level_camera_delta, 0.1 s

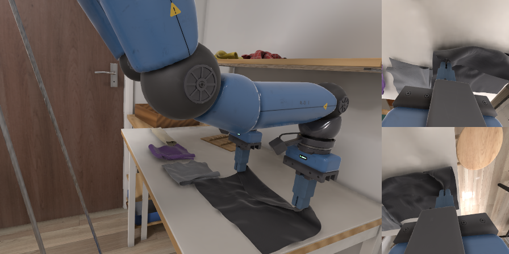R 268 263 435, 0 100 0, 42 0 -91, 2. L 176 278 631, 0 100 0, 42 0 -91, 3. Base. Camera 336, 2 25 97, 100 -8 0

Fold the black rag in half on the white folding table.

R484506492500500501498 L487503493500500501497 B500500500
